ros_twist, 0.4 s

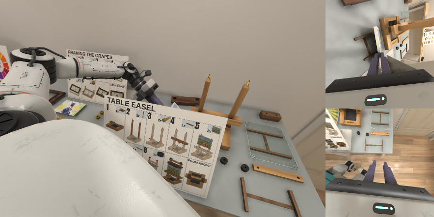R 347 -236 324, 32 14 -94, 39 -92 0, 28. L 455 380 98, 23 -69 -69, 24 -65 72, 9. Base. Head 46 43. Camera 128 59 556, 51 52 -68, 72 -70 0

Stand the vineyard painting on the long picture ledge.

right_twist: {linear: {x: 0.000, y: 0.000, z: 0.000}, angular: {x: 0.00, y: 0.00, z: 0.00}}
right_gripper: {position: 0.028}
left_twist: {linear: {x: 0.028, y: -0.045, z: 0.046}, angular: {x: 0.49, y: 0.17, z: 0.19}}
left_gripper: {position: 0.000}
cmd_vel: {linear: {x: 0.000, y: 0.000}, angular: {z: 0.000}}
head: {pan: 0.00, tilt: 0.00}
